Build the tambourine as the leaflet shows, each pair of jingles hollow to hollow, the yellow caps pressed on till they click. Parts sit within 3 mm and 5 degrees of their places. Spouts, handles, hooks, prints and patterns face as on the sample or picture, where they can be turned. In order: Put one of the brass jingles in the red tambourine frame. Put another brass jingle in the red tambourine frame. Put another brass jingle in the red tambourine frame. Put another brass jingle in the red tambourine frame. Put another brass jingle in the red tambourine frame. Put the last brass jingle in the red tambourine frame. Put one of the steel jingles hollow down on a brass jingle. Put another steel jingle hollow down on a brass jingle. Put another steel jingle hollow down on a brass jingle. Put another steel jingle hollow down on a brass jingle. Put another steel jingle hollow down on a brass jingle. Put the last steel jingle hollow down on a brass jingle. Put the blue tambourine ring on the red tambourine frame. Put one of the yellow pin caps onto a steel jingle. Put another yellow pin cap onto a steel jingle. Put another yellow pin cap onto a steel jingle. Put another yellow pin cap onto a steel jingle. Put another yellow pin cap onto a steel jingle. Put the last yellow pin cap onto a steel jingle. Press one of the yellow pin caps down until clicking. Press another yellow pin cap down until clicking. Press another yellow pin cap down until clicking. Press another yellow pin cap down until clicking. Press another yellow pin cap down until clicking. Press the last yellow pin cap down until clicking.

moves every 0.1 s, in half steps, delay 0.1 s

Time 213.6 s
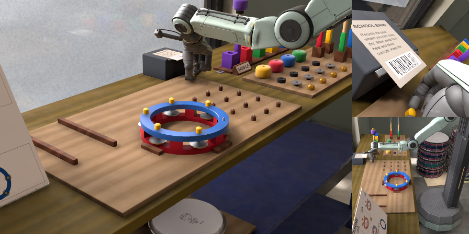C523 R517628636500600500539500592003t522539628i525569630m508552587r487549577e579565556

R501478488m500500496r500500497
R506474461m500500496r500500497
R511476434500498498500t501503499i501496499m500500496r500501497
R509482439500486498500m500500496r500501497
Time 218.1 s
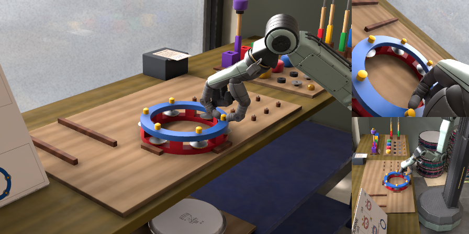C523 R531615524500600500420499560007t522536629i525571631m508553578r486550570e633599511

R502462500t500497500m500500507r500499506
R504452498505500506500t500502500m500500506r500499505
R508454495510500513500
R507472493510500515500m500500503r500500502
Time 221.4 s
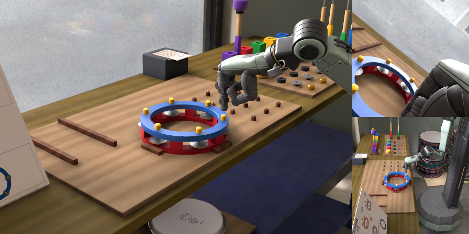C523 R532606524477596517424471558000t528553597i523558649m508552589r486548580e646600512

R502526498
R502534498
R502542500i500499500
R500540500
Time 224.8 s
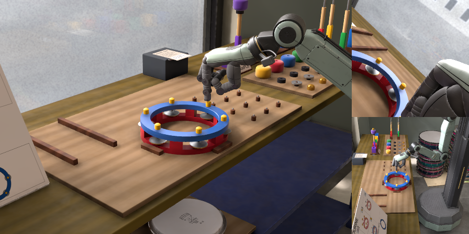C523 R522607547472595510411470534000t527553596i523558649m508552589r487548580e640600512

R407490518500492500500
R421508517500494500500
R445520510
R472528503500498502500
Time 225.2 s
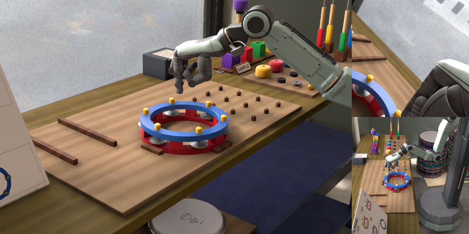C523 R504605551473596508409471529000t527553596i523557649m508552589r487548580e622598518

R494530501
R504530500
R506540499
R504542500i500499500
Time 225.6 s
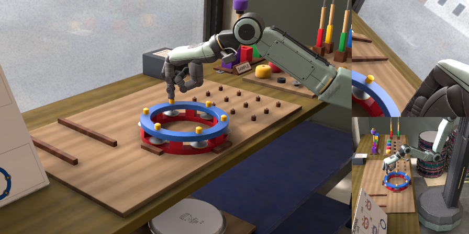C523 R500608551471595509409469528000t527553596i523557649m508552589r487548580e621597518

hold
hold
R502516500
R499494494i500501500
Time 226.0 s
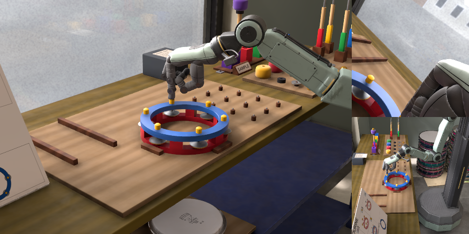C523 R500608551469595509409468528000t527553596i523557649m508552589r487548580e621597518

R477478472502498496500
R454470447502494498500
R442478432500492500500
R440496430500492500500
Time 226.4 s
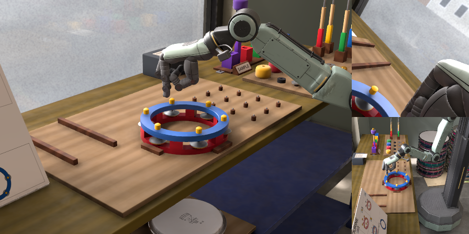C523 R495604545472596508408471526000t527552597i523556649m508552589r487548580e615596518

R452512447500494500500
R470524467
R488530483
R499530494
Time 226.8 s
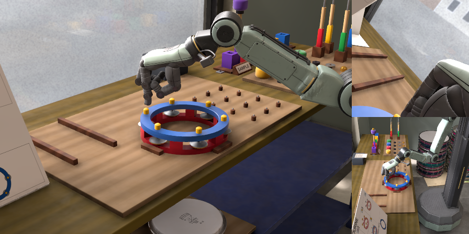C523 R484607533472596507407471522000t527552597i523556649m508552589r487548580e608594516

R504532500
R504542500i499503501
R502544500
hold
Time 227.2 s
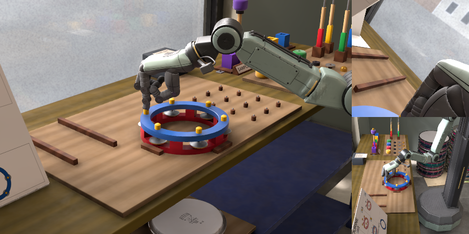C523 R484608533469595507408469522000t527552597i523557649m508552589r487548580e610594516

hold
R502516502
R504494496
R510480467
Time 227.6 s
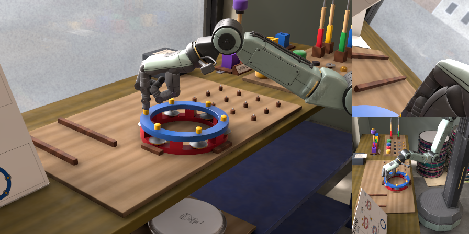C523 R485608533470595507407469522000t527553596i523559649m508552589r487548580e610594516

R523470435
R533476416i500499500
R531494414
R521514433
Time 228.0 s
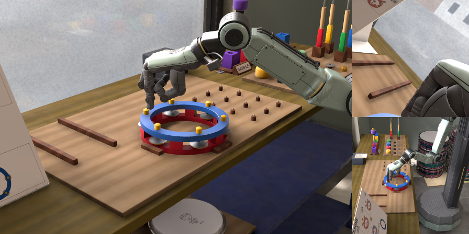C523 R489604520471596507407470522000t527553596i523559649m508552589r487548580e612595512

R513528458
R508532481
R503530494
R504532500i500499500
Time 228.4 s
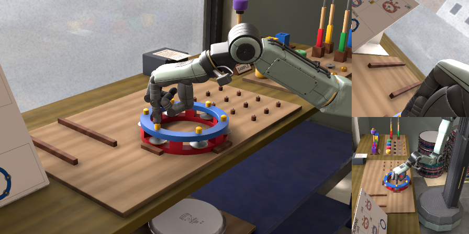C523 R492608510471595507407470522000t527553596i523558649m508552589r487548580e616597509

R504542500
R502544500
hold
hold
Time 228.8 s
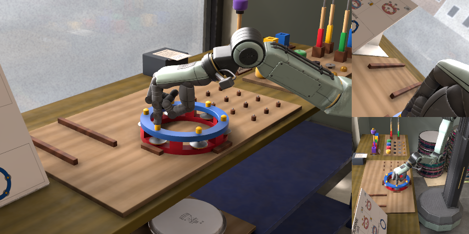C523 R492608510469595507408468522000t527553596i523558649m508552589r487548580e618597510

R500516500
R506494499
R534480494i500498499
R569470488i500498499
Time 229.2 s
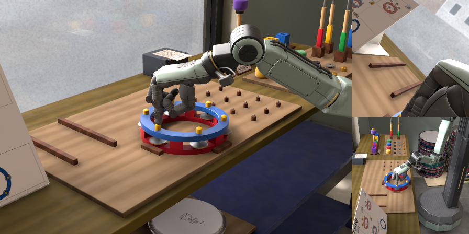C523 R494607509471596507407471522000t527553596i523557649m508552589r487548580e617597509

R591476486i500501500
R591494484
R567514487
R542528493
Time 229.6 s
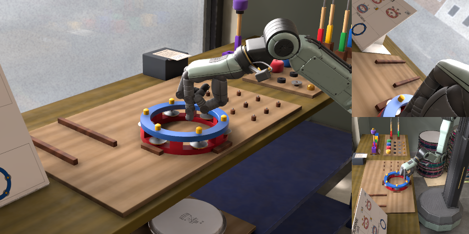C523 R512604506471595507407470522000t527552597i523556648m508552589r487548580e631599510

R522532498t500501500
R510530499
R504532500i499502501
R502542500i499503501
